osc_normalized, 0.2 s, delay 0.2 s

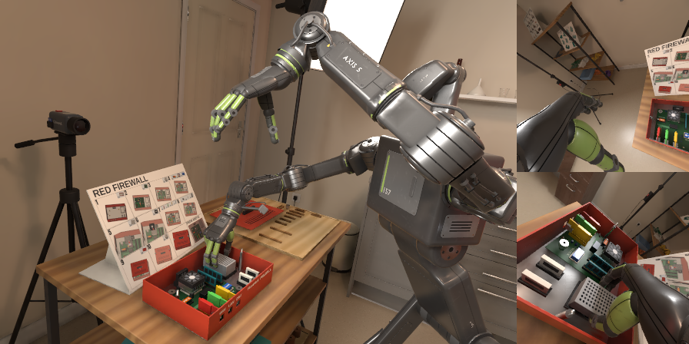R 563 -156 46, 0 -1 -100, 71 70 -1, 44, tips 16 18 124, 24 77 125, 7 77 125, -10 43 55, -22 42 51. L 578 120 478, 0 0 -100, -100 0 0, 96, tips 15 12 123, 21 -106 124, 4 -106 125, -13 -107 122, -28 -104 102. Base. Camera 708 723 568, -25 -93 -25, -97 23 11

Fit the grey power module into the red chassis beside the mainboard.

[-0.001, -0.001, -0.032, 0.000, 0.000, 0.000, 0.41, 0.000, 0.000, 0.000, 0.000, 0.000, 0.000, 0.000, 0.000, 0.000, 0.000, 0.000, 0.000, 0.000, 0.000, 0.000, 0.000, 0.000, 0.000, 0.000, 0.000, 0.000, -1.00, 0.000, 0.000, 0.000, 0.000, 0.000, 0.000, 0.000, 0.000, 0.000, 0.000, 0.000, 0.000, 0.000, 0.000, 0.000, 0.000, 0.000, 0.000]
